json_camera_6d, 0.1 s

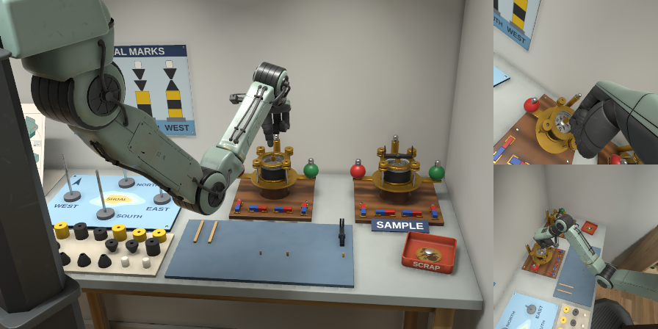R 71 -64 1602, 6 89 46, 15 -46 88, 0, tips 27 53 98, 23 60 150, 8 52 91, -13 48 80. Base. Camera 878, -6 -89 -46
{"arm": {"position": [0.071, -0.064, 1.602], "rotation": [-0.987, -0.018, 0.157, 0.147, -0.461, 0.875], "gripper": 0.000, "thumb": [0.027, 0.053, 0.098], "index": [0.023, 0.060, 0.150], "middle": [0.008, 0.052, 0.091], "ring": [-0.013, 0.048, 0.080]}, "base": [0.000, 0.000, 0.000]}

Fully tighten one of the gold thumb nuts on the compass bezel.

{"arm": {"position": [0.071, -0.064, 1.602], "rotation": [-0.987, -0.018, 0.157, 0.147, -0.461, 0.875], "gripper": 0.037, "thumb": [0.022, 0.018, 0.146], "index": [0.025, 0.110, 0.152], "middle": [0.007, 0.086, 0.138], "ring": [-0.013, 0.048, 0.080]}, "base": [0.000, 0.000, 0.000]}
